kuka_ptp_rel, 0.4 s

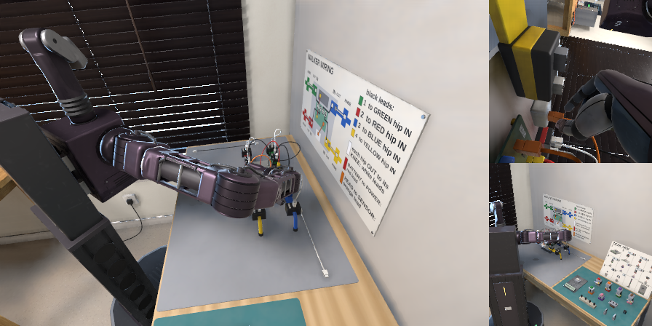R joints 60 90 -91 91 -9 72 2, 371 -316 111, 64 58 -50, -56 80 21, 6, tips 13 26 104, 13 53 106, 6 37 63, -8 34 56, -18 33 50. Torso joints 573. Base. Camera -155 -695 646, 64 49 -60, 56 -83 -8

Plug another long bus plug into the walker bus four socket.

PTP_REL {A1 0.33, A2 1.00, A3 0.60, A4 1.16, A5 -1.65, A6 -0.74, A7 -0.77}
GRIP(6.5)
